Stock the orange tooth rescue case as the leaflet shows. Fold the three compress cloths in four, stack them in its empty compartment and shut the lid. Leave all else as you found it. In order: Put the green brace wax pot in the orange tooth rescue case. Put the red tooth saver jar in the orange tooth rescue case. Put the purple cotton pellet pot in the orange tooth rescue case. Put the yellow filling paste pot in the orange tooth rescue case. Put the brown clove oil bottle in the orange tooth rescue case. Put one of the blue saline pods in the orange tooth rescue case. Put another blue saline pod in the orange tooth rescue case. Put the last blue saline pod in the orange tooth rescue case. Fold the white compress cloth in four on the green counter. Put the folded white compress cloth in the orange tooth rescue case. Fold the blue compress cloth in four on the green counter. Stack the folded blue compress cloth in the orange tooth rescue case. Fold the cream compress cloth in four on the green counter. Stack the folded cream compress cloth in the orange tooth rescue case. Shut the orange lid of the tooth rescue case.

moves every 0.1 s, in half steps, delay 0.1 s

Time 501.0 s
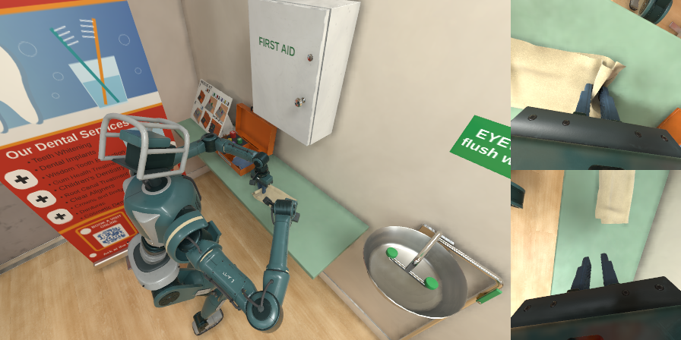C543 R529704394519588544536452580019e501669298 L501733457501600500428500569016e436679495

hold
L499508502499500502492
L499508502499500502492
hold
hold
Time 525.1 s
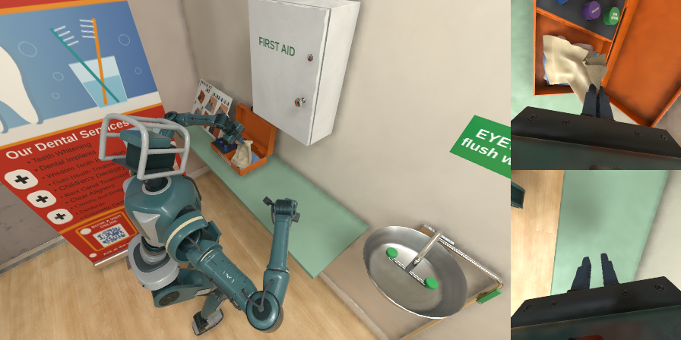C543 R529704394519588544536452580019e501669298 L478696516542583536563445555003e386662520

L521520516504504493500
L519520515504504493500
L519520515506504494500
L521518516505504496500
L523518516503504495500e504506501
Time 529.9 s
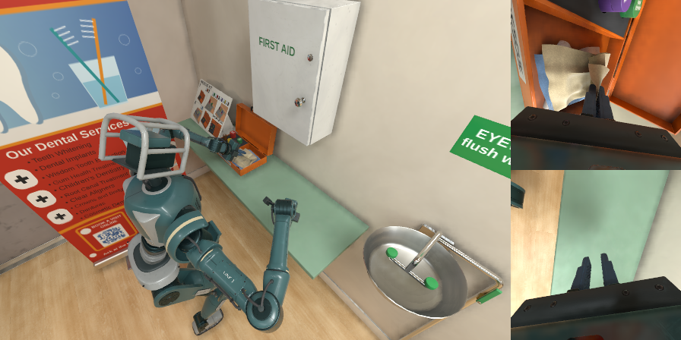C543 R529704394519588544536452580019e501669298 L477716515562564545552423538003e375675522

L507492504
hold
hold
L500498500
hold
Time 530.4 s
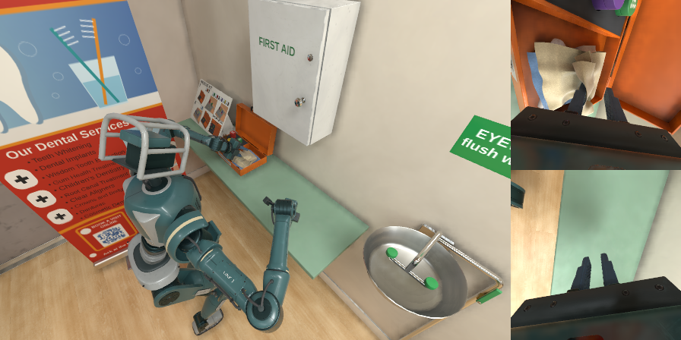C543 R529704394519588544536452580019e501669298 L478714516562564545552423538038e376673522

hold
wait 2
L497500498
L492500494
L485500490
L480498487
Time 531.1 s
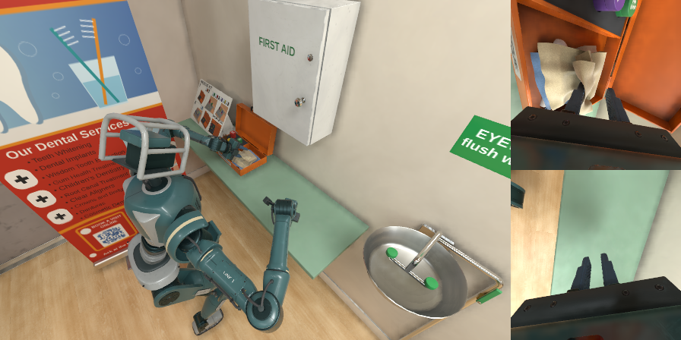C543 R529704394519588544536452580019e501669298 L477714515562564545552423538038e375673522

L478496483
L476494482
L475494481
L475492481501500503500
L475490483499500504500
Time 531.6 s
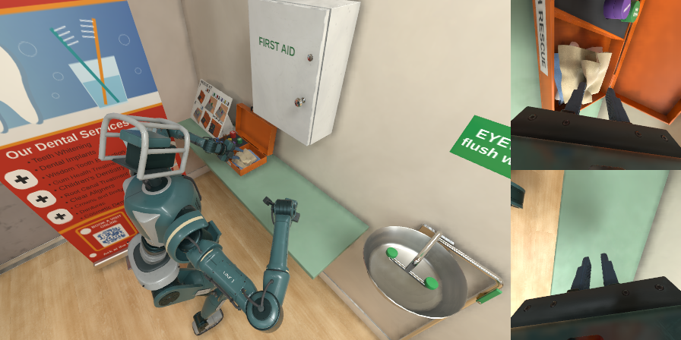C543 R529704394519588544536452580019e501669298 L470712510562564546552423538038e371673521

L475488483497500505500
L475484483494500508500
L478478483494500508500
L481476485494500508500
L484476487493500510500
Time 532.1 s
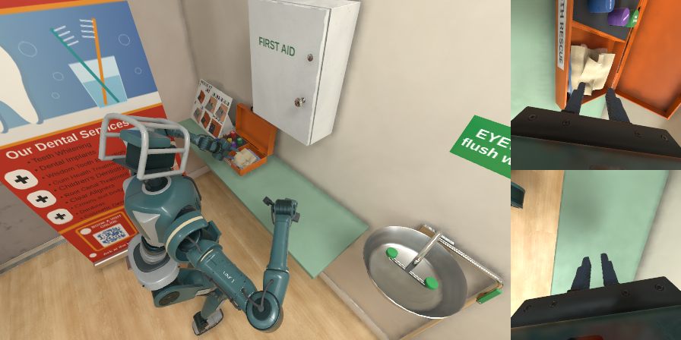C543 R529704394519588544536452580019e501669298 L464708505558570543557428541038e369670521

L485474490492500512500
L487472491492498512500
L490474493492500509500
L494478494493500507500
L495482497496500507500
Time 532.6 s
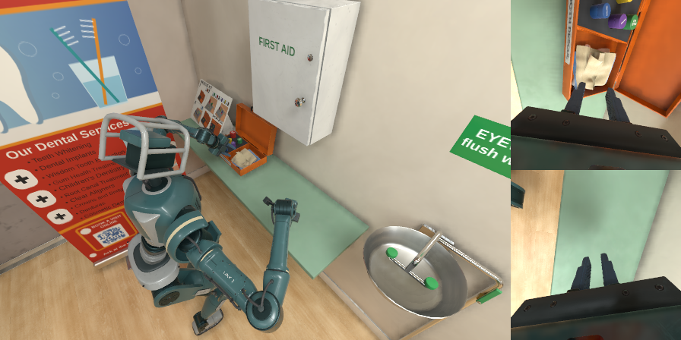C543 R529704394519588544536452580019e501669298 L461701503552577538562436545038e369667521

L497488498
L498496499499500502500
hold
hold
L502500501499500502500
L502500504497500505504e506492499
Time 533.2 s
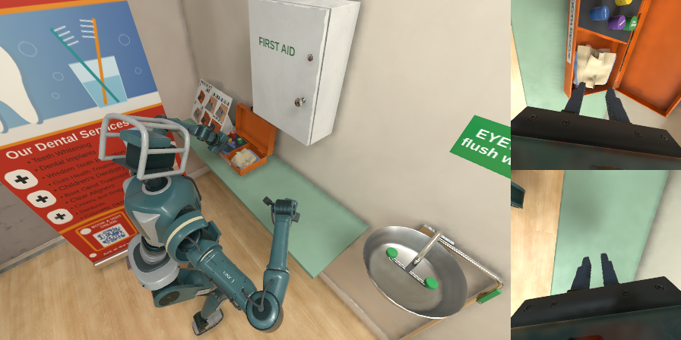C543 R529704394519588544536452580019e501669298 L461699503549579537564438546038e370666521

L504500508493500510500e510488499
L506502509491500513504
L507504512486500517500
L508506513485500519504
L507506514485500519500
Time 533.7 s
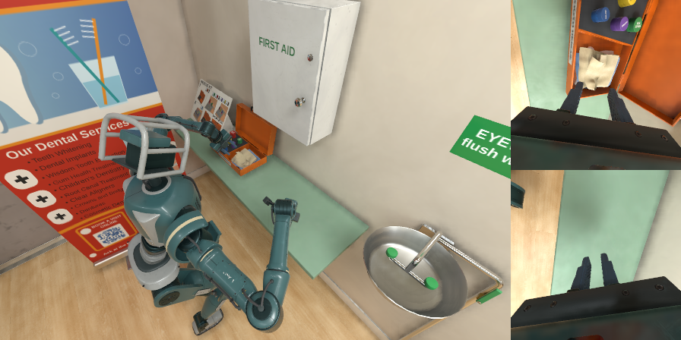C543 R529704394519588544536452580019e501668298 L462700505540587529570451551050e374663521

L507506514486500522504
L507506514486498522500
L507506514484498521503
L506506513485500519500
L506506513483500518503
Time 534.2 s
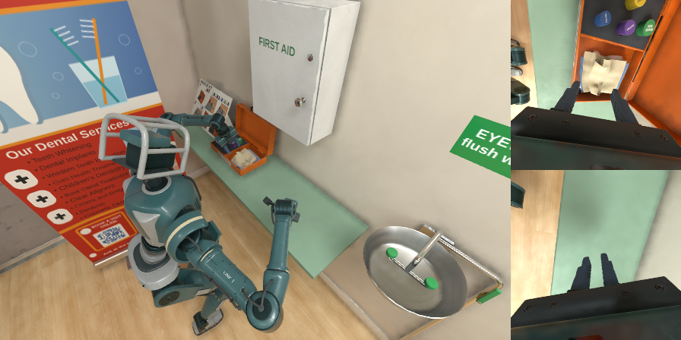C543 R529704394519588544536452580019e501668298 L464702509522596516577473557057e382663521

L507510514482500519500
L507514514482500519500
L508516513483500518500
L507518512483500518505
L506520513483500518500
